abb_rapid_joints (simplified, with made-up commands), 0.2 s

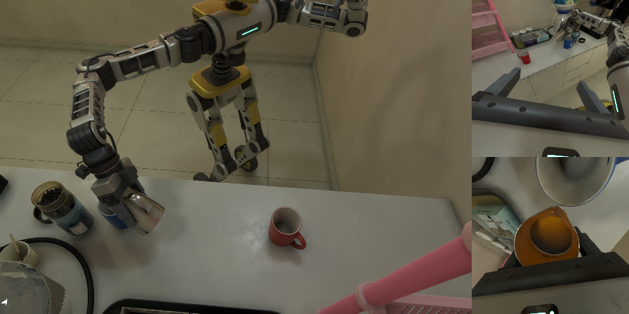R joints 87 98 -78 77 -78 69 108, 399 -632 129, 53 3 -85, -66 65 -39, 79. L joints 81 36 -17 123 -73 87 2, 312 68 396, 23 -87 -43, -96 -14 -22, 110. Torso joints 404. Camera 777 -654 749, -44 41 -80, 65 76 2
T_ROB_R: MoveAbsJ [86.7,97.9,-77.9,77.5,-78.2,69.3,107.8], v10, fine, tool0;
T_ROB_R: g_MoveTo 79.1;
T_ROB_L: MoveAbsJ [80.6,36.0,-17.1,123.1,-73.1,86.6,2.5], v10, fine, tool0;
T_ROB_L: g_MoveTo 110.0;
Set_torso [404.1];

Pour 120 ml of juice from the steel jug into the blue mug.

T_ROB_R: MoveAbsJ [86.5,99.7,-79.6,78.4,-74.4,65.1,106.2], v40, fine, tool0;
T_ROB_R: g_MoveTo 69.2;
T_ROB_L: MoveAbsJ [80.5,36.1,-17.0,123.2,-73.1,86.6,2.5], v10, fine, tool0;
